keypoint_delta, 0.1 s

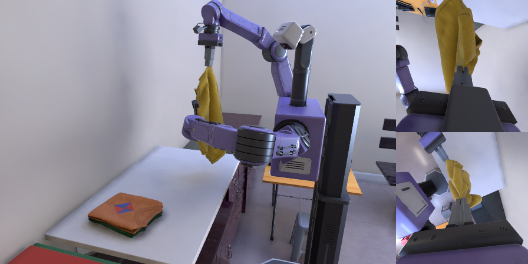R 47 101 1296, -6 100 -3, -85 -4 53, 2. L 19 348 1174, 15 26 95, -98 -5 17, 3. Base. Camera 610, 0 30 95, 100 0 0

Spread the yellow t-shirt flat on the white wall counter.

R511505508487499497494498491 L498469482492526492501528490
